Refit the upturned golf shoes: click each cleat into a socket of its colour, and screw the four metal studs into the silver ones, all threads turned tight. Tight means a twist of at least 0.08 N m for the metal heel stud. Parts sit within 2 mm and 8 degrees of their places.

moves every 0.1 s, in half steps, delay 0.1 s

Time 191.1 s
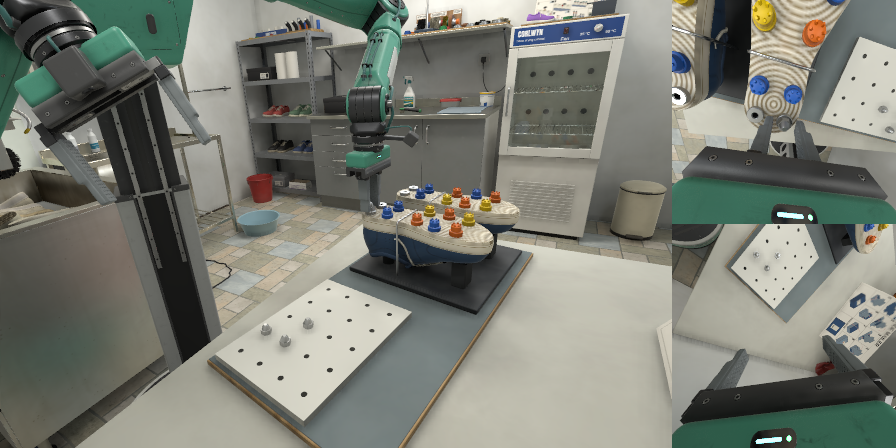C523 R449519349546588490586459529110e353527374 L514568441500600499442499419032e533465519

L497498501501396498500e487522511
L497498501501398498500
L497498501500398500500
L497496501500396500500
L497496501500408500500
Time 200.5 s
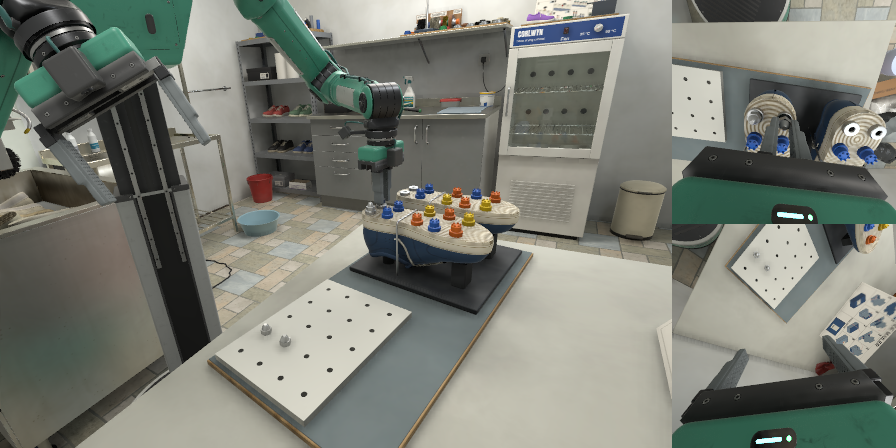C523 R449519349546588490586459529110e353527374 L522567450500600499575500566016e493501537

L498502503501606498500
L497502505501608498500
L499502506501608498500
L500502504501608498500
L500502504501608498500
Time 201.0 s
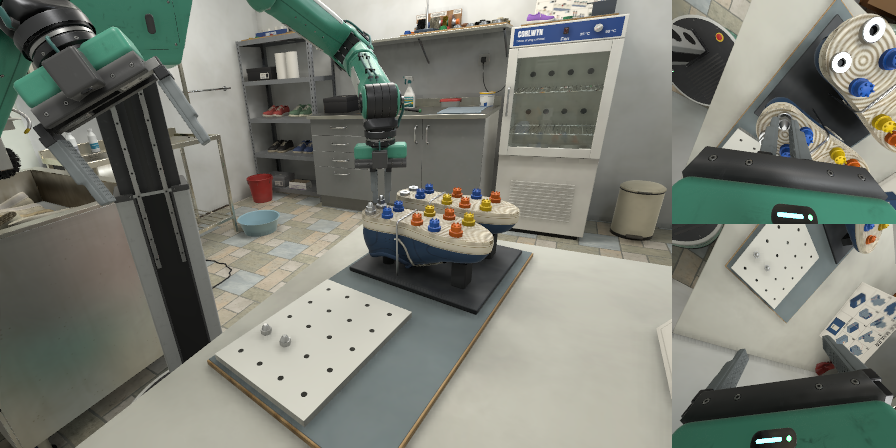C523 R449519349546588490586459529110e353527374 L521567449500600499597500474016e512482537

L500502504501608498500
L501502505501606498500
L501502505501608498500
L502502504501608498500
L502502504501610498500e522474479
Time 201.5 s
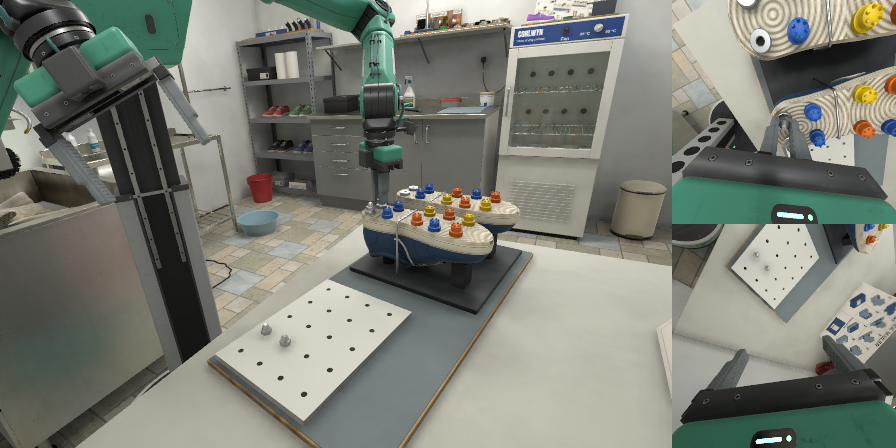C523 R449519349546588490586459529110e353527374 L520567450500600500531500405016e526466530

L502502504501610498500
L503502502501608498500
L503502502500608500500
L502502501500604500500
L503502499498590499500
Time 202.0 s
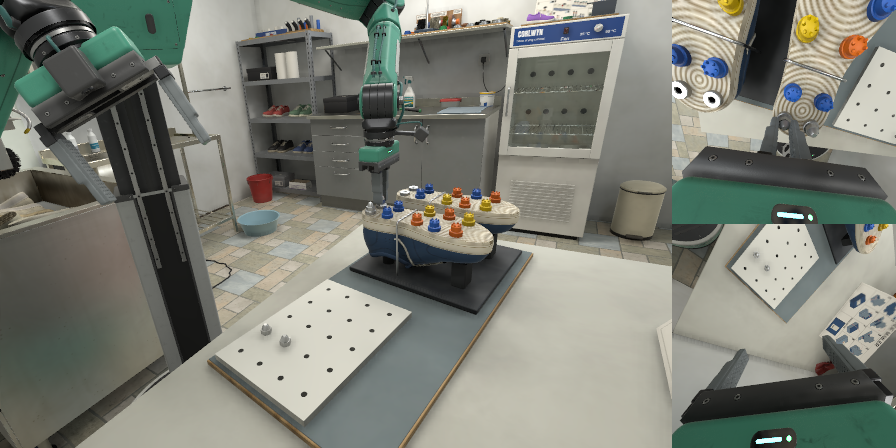C523 R449519349546588490586459529110e353526374 L520567450500600500437500423016e532459525

L503502499498570499500
L501502498499540497500
hold
L501502498500502500500
hold
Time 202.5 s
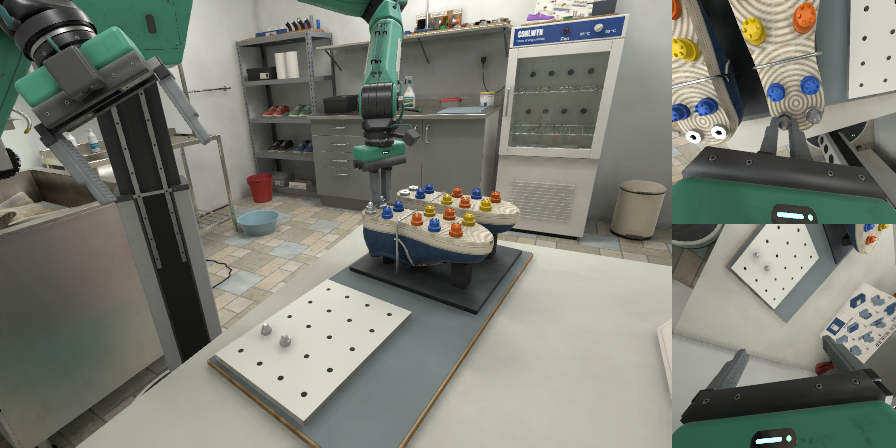C523 R449519349546588490586459529110e353526374 L521567450500600500411500455016e533457523

hold
L501502498498500499512
hold
hold
hold
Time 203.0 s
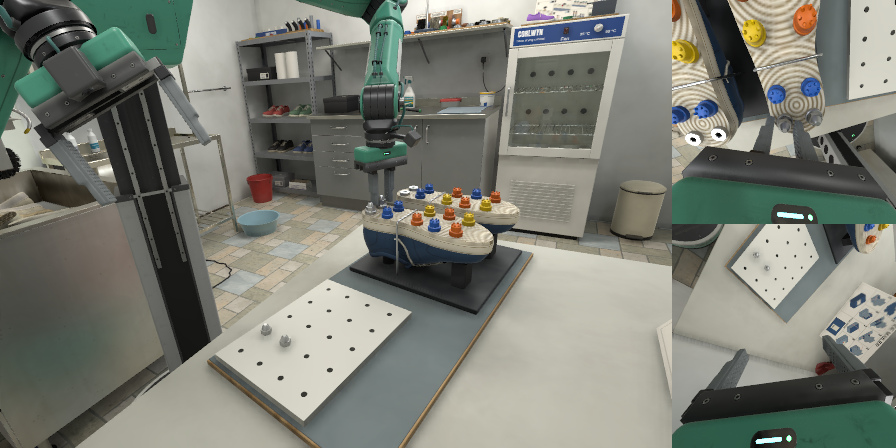C523 R450519349546588490586459529110e353526374 L521568450500600500411500455028e533457523

L496496502500496500500
L496496502500474500500
L497496501501448498500e493512507
L496496500501422498500
L496496500498402499500
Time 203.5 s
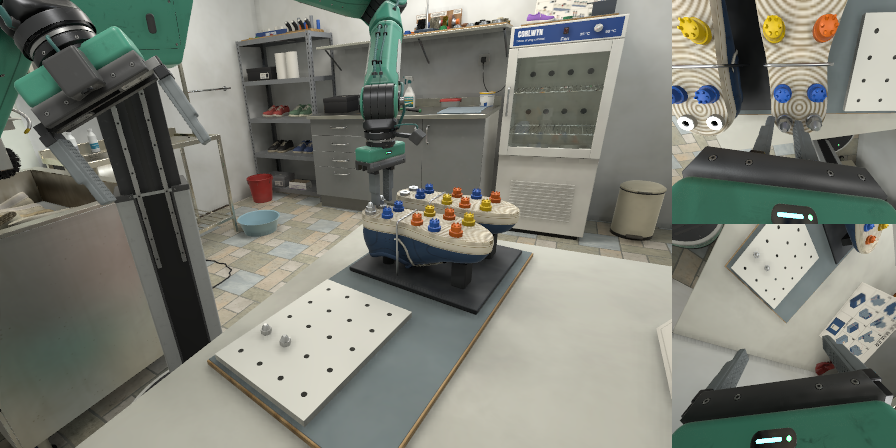C523 R449519349546588490586459529110e353526374 L521568450500600500421500439028e533458524

L497496501498394499500e487518513
L497498501500394500500
L497498501500394500500
L497498501500394500500e477532519
L497498501500394500500
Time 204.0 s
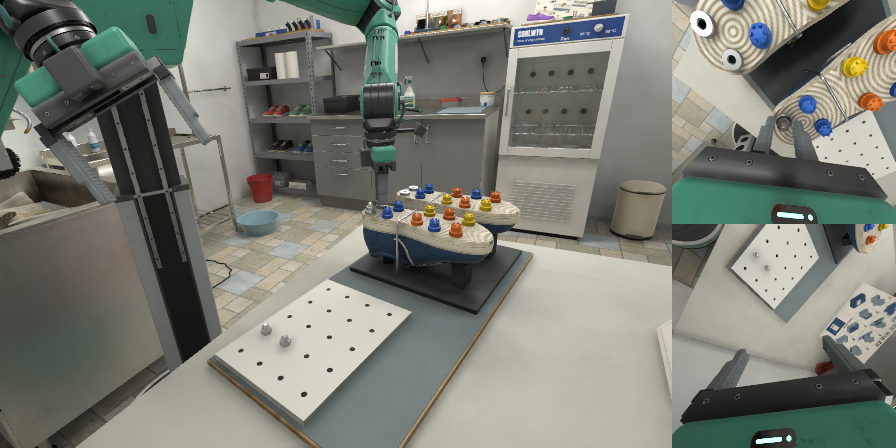C523 R449519349546588490586459529110e353527374 L521567450500600500514500401028e529462527

L498498503501394498500
L497498501501394498500e458556526
L497498501500394500500
L497500501500394500500
L497498501500394500500e441568520
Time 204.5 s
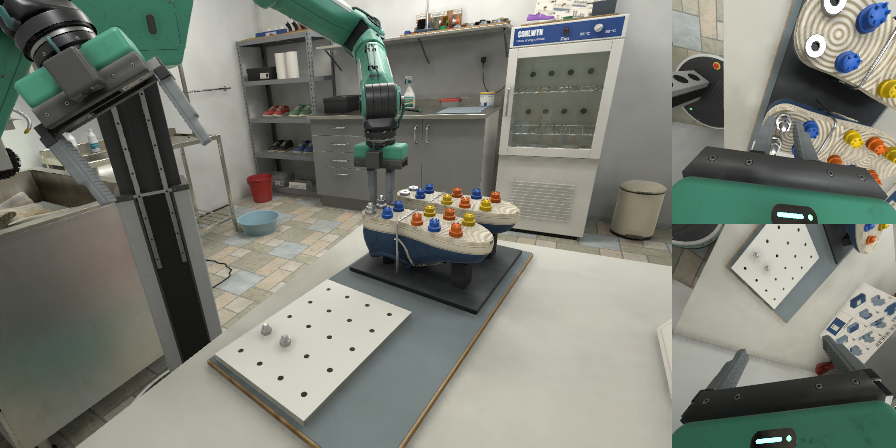C523 R449519349546588490586459529110e353527374 L521567450500600500590500457028e520474534

L497498501500392500500
L497498501500394500500
L497498501500394500500
L497498501500396500500e427574497
L497500501500394500500
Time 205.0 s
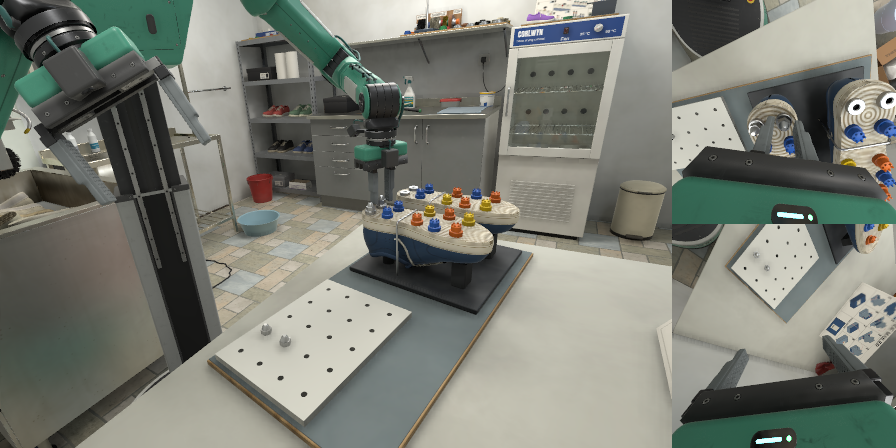C523 R449519349546588490586459529110e353527374 L522567450500600499585500553028e503492539

L497500501500394500500
L497498501502394501500
L498498499502394501500
L498498499501396498500
L497498501501394498500
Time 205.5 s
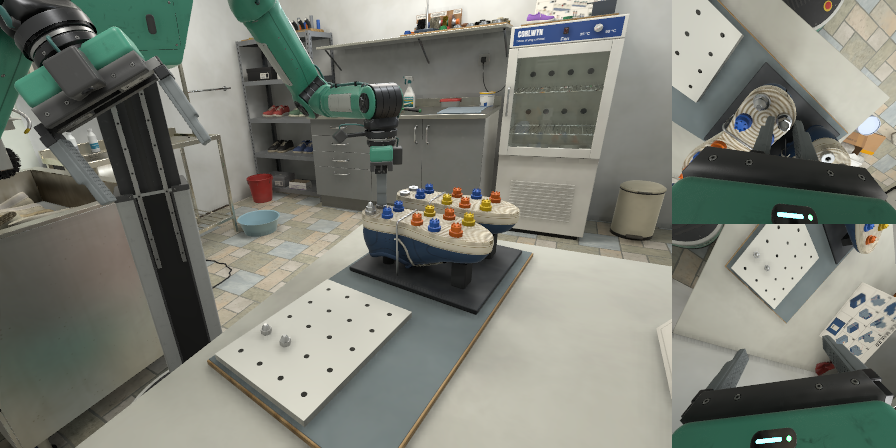C523 R449519349546588490586459529110e353527374 L522567451500600500502500600028e482511534

L497498501500394500500
L497498501500398500500
L497498501502412501500
L497498501502432501500
L499500502500462500500
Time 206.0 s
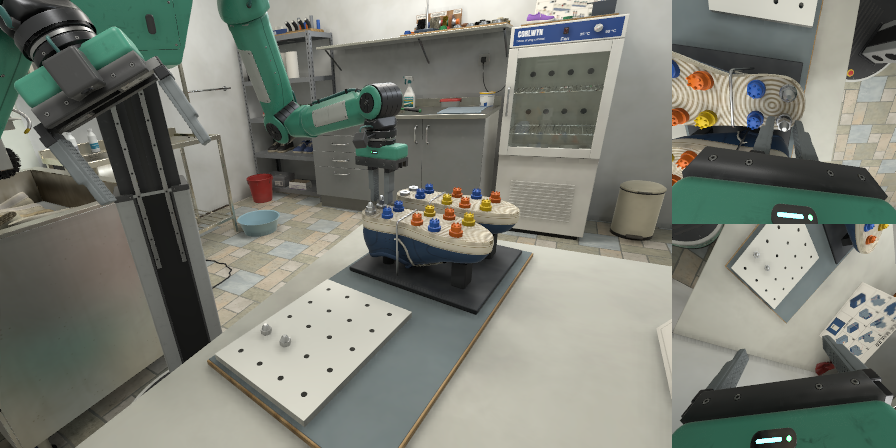C523 R449519349546588490586459529110e353527374 L522567451500600500423500564028e461526520

hold
L499498502
hold
L497498501500500500472
hold
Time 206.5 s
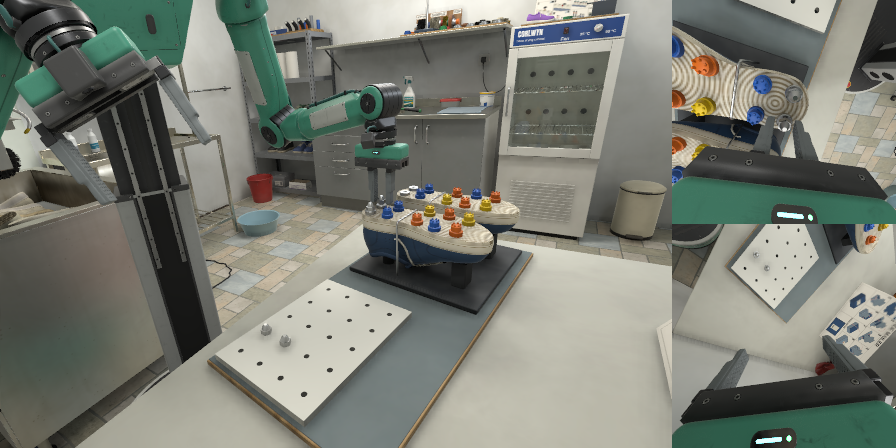C523 R449519349546588490586459529110e353527374 L522567451500600500416500555028e458528516

hold
hold
L498498499501504498500
L497498501499526497500
L497498501498554499500
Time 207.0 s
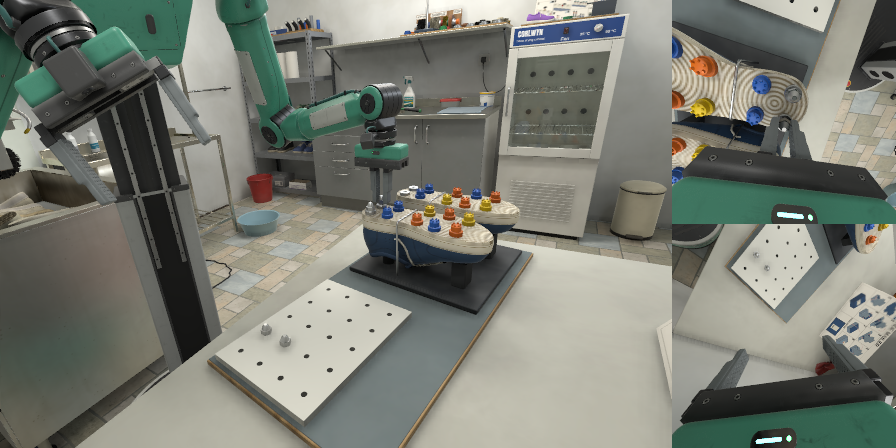C523 R449519349546588490586459529110e353527374 L522567451500600500417500556016e458528516

L499498502500580500500
L499498502499596497500e574450559
L499498502499606497500
L497498501500608500500
L497498501500608500500
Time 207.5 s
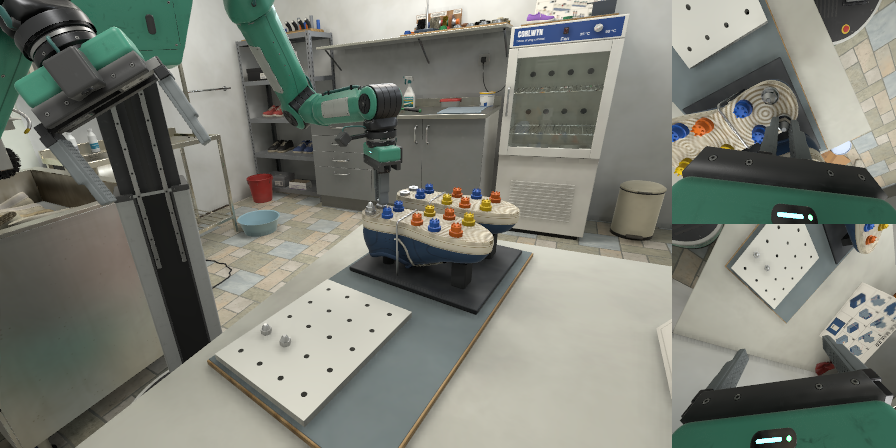C523 R449519349546588490586459529110e353527374 L522567451500600500486500599016e473517529

L497498501499606497500
L497498501499606497500
L497498501500606500500
L499498502500606500500
L499498502501606498500
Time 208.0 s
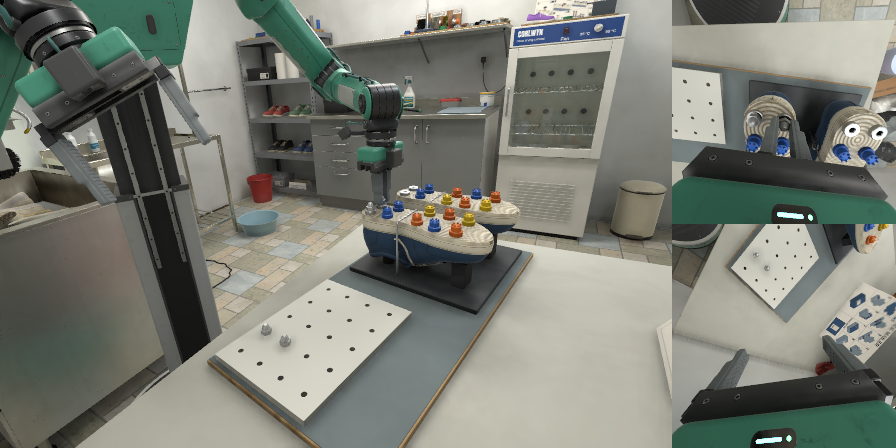C523 R449519349546588490586459529110e353527374 L522567450500600500569500573016e495500538

L499498502501604498500
L499498502498606499500
L499498502498606499500
L499498502501606498500
L499498502501606498500
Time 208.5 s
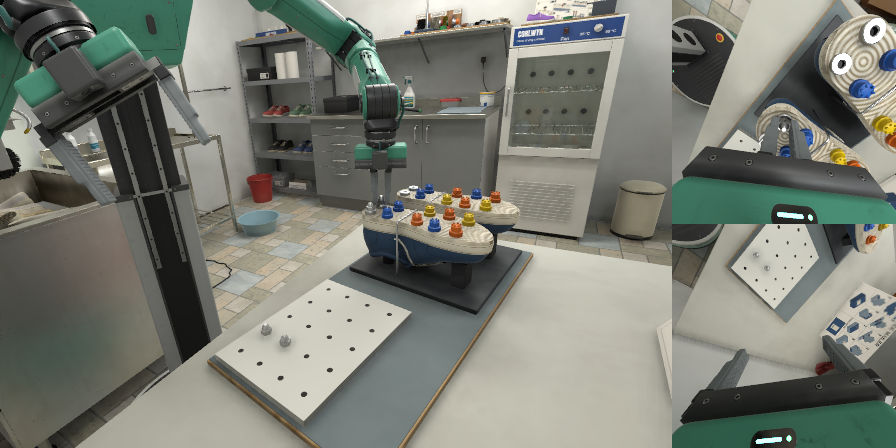C523 R449519349546588490586459529110e353527374 L521567450500600499599500483016e514480537

L499498502501606498500
L499498502501608498500
L499498502500606500500
L499498502500604500500
L499498502498606499500
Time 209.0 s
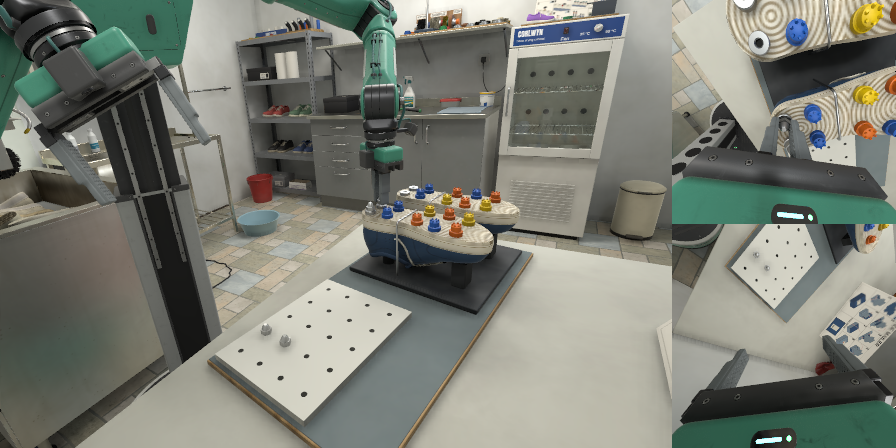C523 R449519349546588490586459529110e353527374 L521568450500600500530500405016e527465529

L499498502498608499500
L499498502501608498500
L499498502501606498500
L499498502500602500500
L499498502500590500500
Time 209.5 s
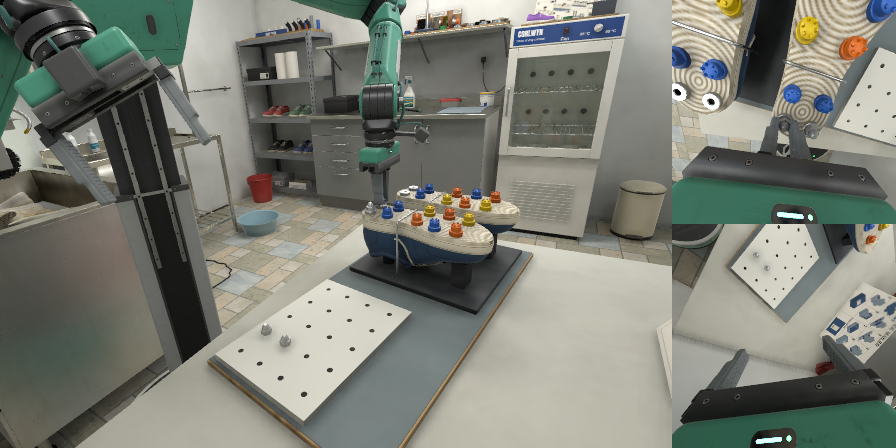C523 R449519349546588490586459529110e353527374 L521568450500600500445500417016e532458524

L497498501500568500500
L497498501500538500500
L497498501500514500500
hold
hold
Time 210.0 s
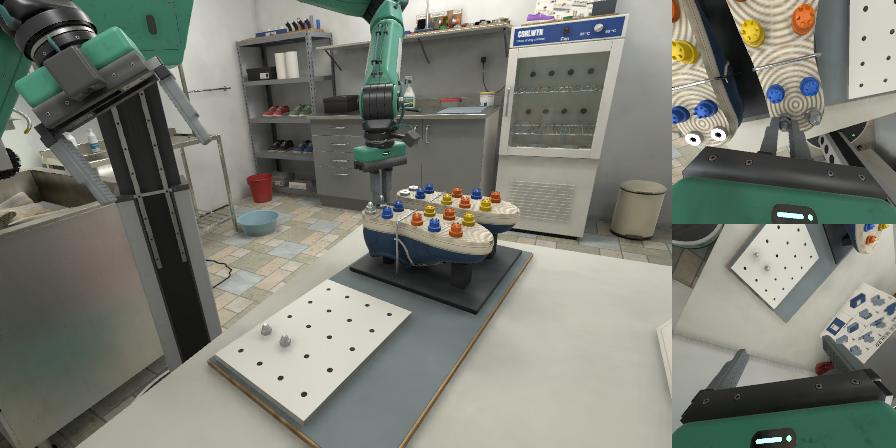C523 R450519349546588490586459529110e353527374 L521568450500600500410500456016e533457523

L497498501500498500512
hold
L497498501500500500500
hold
L497498501500496500500
L497498501500474500500e494510506
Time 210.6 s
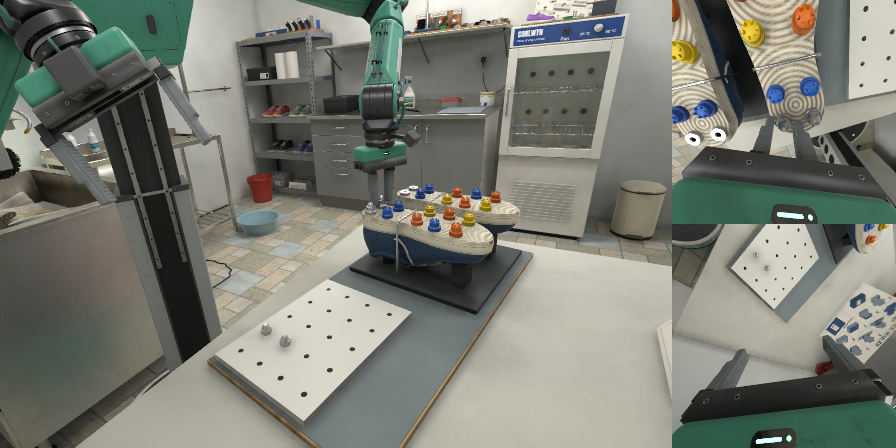C523 R449519349546588490586459529110e353527374 L521568450500600500411500455028e533457523

L497498501500446500500
L497498501499420497500
L497498501499402497500
L497498501500396500500e487520513
L497498501500394500500
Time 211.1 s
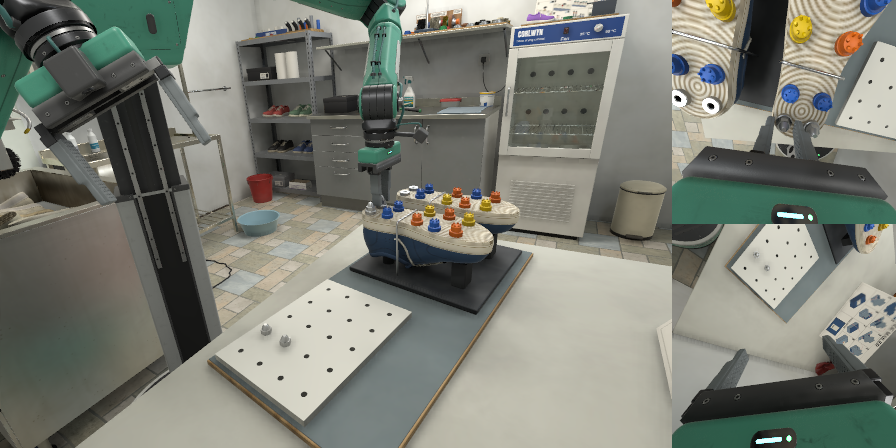C523 R449519349546588490586459529110e353527374 L521568450501600500440500420028e532459525

L497498501500394500500
L497496501500394500500e479528520
L497496501500392500500
L496498502501394498500
L497498501501394498500e460552527
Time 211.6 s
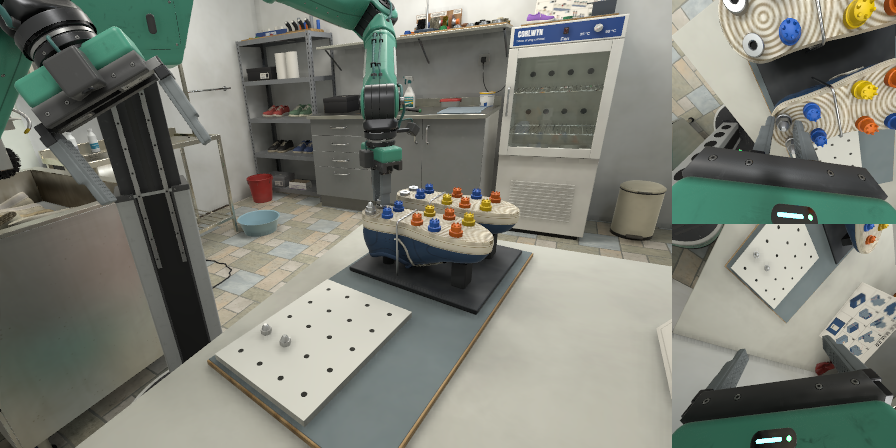C523 R449519349546588490586459529110e353527374 L521568450500600500542500409028e527465530

L497498501500396500500
L499498502500394500500
L499498502500394500500
L497498501500394500500e436570520
L497498501501396498500
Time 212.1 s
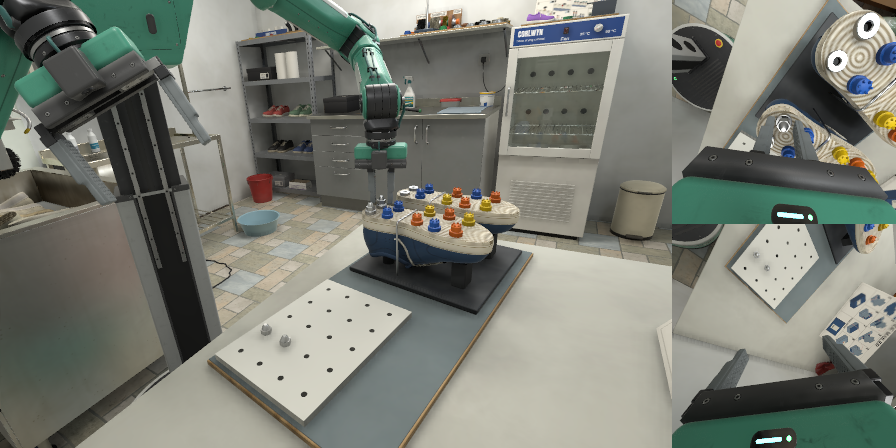C523 R449519349546588490586459529110e353527374 L521567450500600500599500487028e515479536

L496498500501394498500
L498498499500396500500
L498500499500394500500e423576492
L497498501500394500500
L497498501500394500500
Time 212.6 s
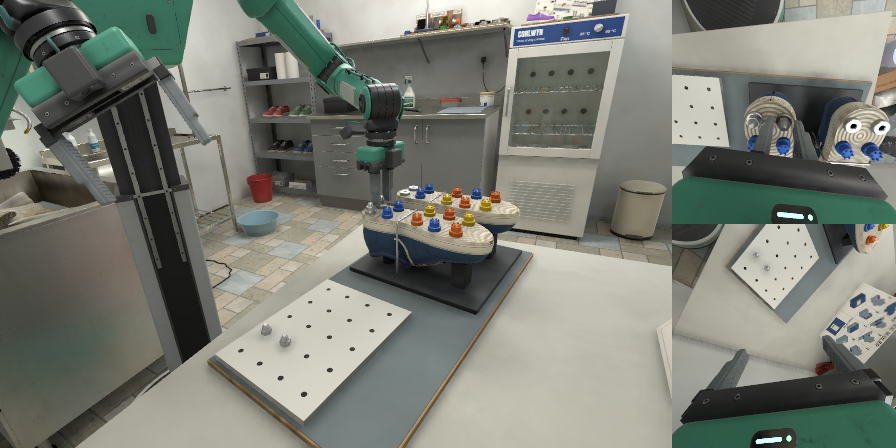C523 R449519349546588490586459529110e353527374 L522567450500600500566500575028e495499538

L499498502500394500500
L499498502500394500500
L497498501502396501500
L497498501502396501500
L497498501502396501500
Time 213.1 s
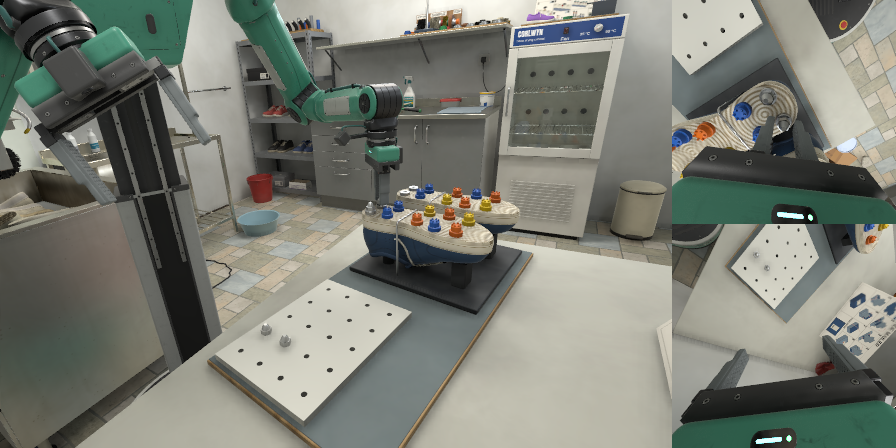C523 R449519349546588490586459529110e353527374 L522567451500600499483501598028e474517530

L497498501501412498500
L497498501501432498500
L497498501500462500500
L497500501500488500500
hold
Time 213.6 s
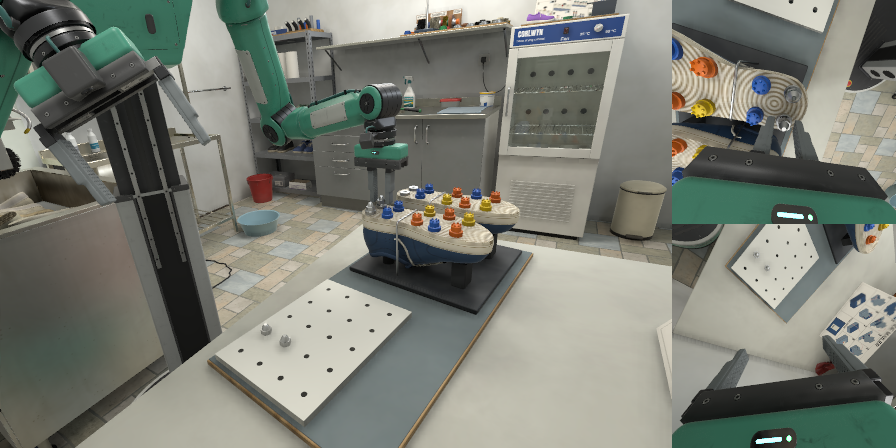C523 R449519349546588490586459529110e353526374 L522567451500600499417501556028e459527517

hold
L497496501500502500472
hold
hold
L497498501
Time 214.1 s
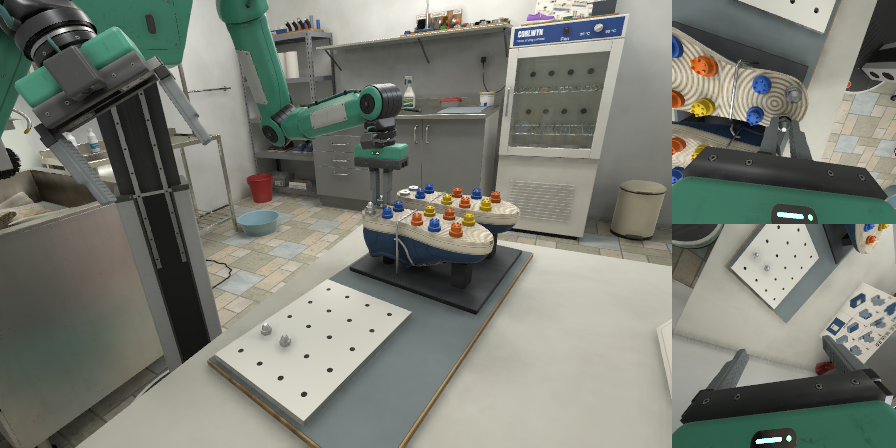C523 R449519349546588490586459529110e353527374 L522568451500600500417500555016e459527517

L497498501501504498500
L499498502501526498500
L499498502500552500500
L499498502500578500500e560462551
L499498502499596497500
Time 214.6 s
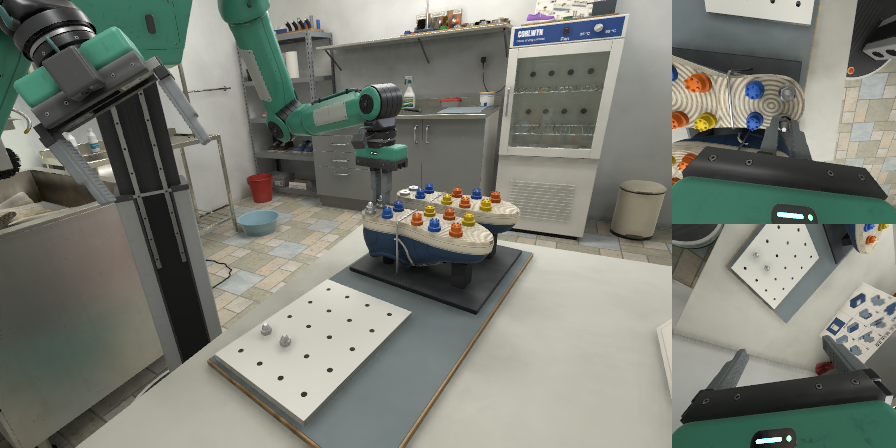C523 R449519349546588490586459529110e353526374 L522568451500600500434500575016e463525521

L499498502498606499500
L499498502498606499500
L499498502499606497500e585432541
L499498502499608497500
L499498502501608498500
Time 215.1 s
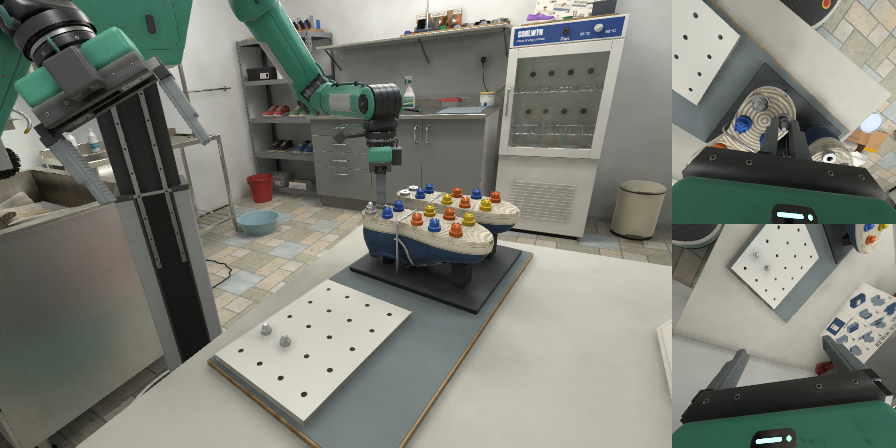C523 R449519349546588490586459529110e353527374 L522568451500600499516501599016e483509535

L499498502501606498500
L499498502499604497500
L499498502499608497500
L499498502501608498500
L497498501501606498500
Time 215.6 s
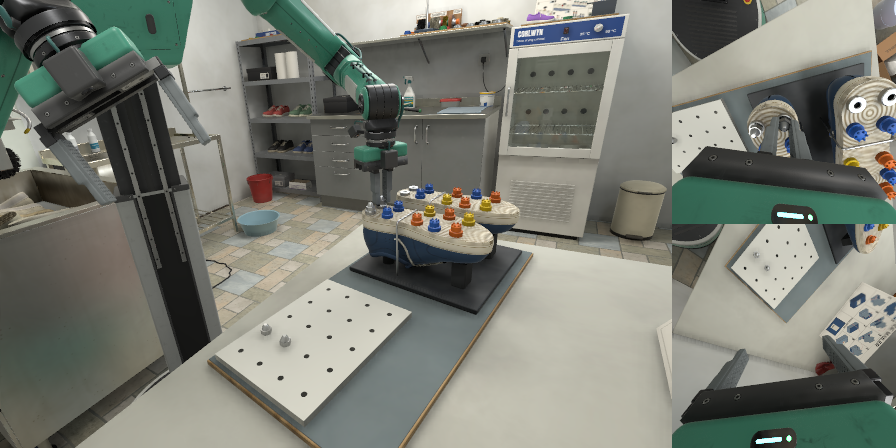C523 R449519349546588490586459529110e353527374 L521568450500600499591500541016e504490538

L497498501501608498500
L497498501500608500500
L497500501500606500500
L497500501500606500500
L497500501500606500500
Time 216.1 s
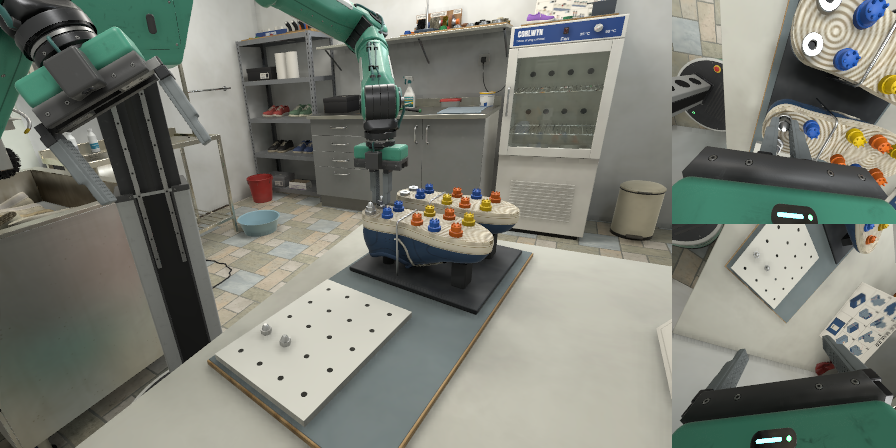C523 R449519349546588490586459529110e353527374 L521568450500600500578500438016e521472533

L497500501500606500500
L497500501500606500500
L497500501500606500500
L497500501500606500500e513486487
L497500501500606500500
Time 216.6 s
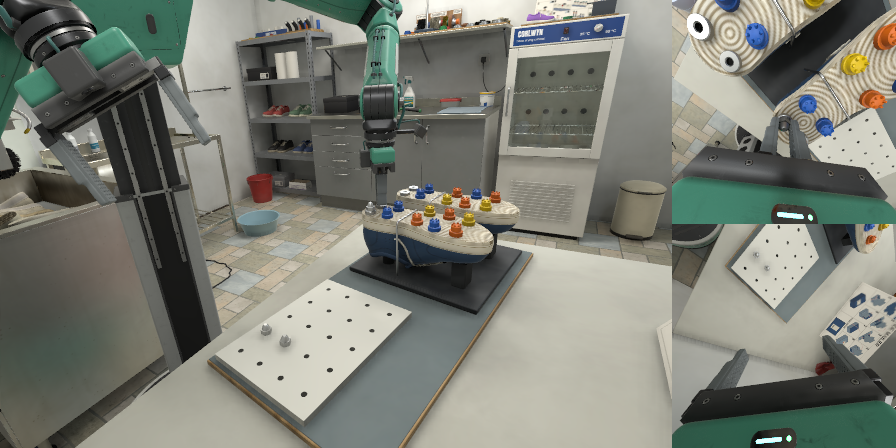C523 R449519349546588490586459529110e353527374 L521568450500600500501500400016e530461526

L497500501500608500500
L497500501500604500500
L497500501500590500500
L497500501500568500500
L497500501500538500500
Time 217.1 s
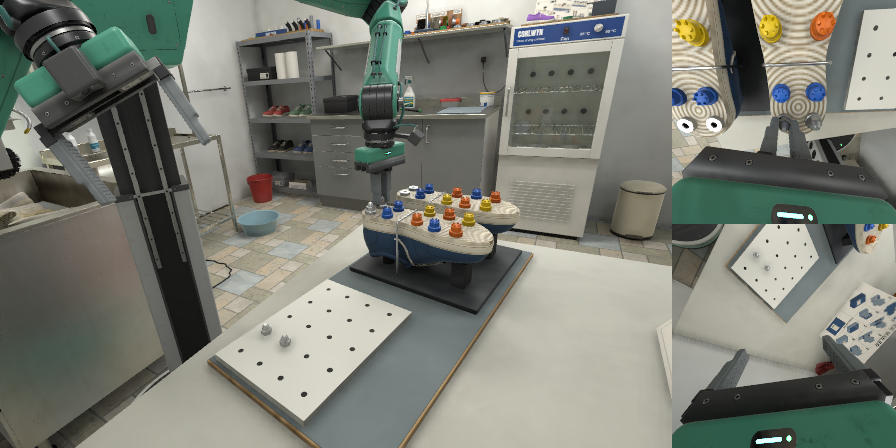C523 R449519349546588490586459529110e353527374 L521568450501600500416500446016e533457523

hold
L497500501500502500500
hold
hold
L497500501500498500512
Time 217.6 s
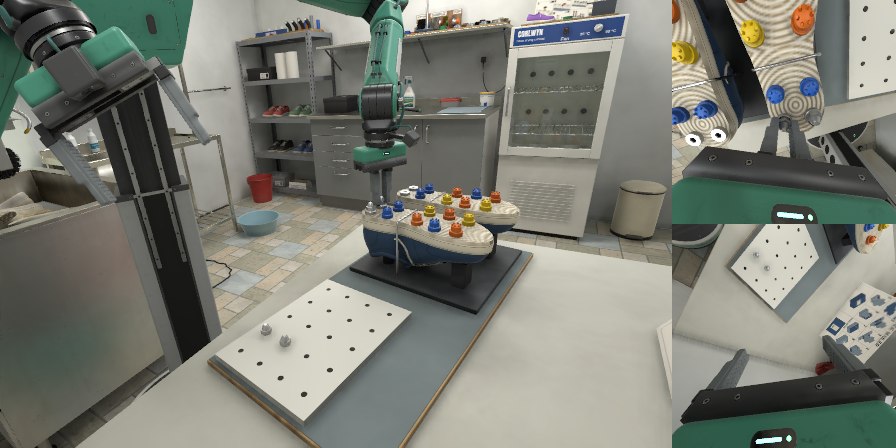C523 R449519349546588490586459529110e353527374 L521568450501600500410500456016e533457523

hold
hold
hold
L497496501500496500500
L497496501500474500500
